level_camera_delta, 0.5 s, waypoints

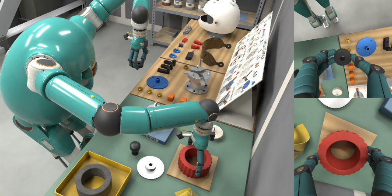R 210 746 583, 1 100 1, -1 -1 100, 112, tips 0 -65 146, 12 63 147, -12 64 147. L -11 623 1023, 0 100 1, 59 -1 81, 34, tips 0 26 145, 12 -25 146, -12 -25 146. Base. Camera 800, 3 63 78, 100 -4 0

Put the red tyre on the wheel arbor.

R500422500500500500485t500527502i500478502m500478502 L500500500500500500486t500477491i500518494m500518494 B500500500
